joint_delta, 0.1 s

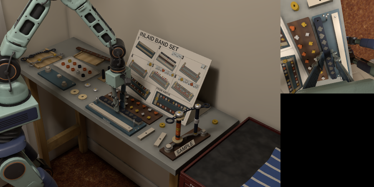R joints 15 31 -6 116 6 33 -128, 440 -150 48, 1 0 -100, -98 -22 0, 25. Torso joints 395. Base. Camera -276 -1412 1093, 45 69 -56, 84 -55 0

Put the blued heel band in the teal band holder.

R501505501501500493500492 B500500500
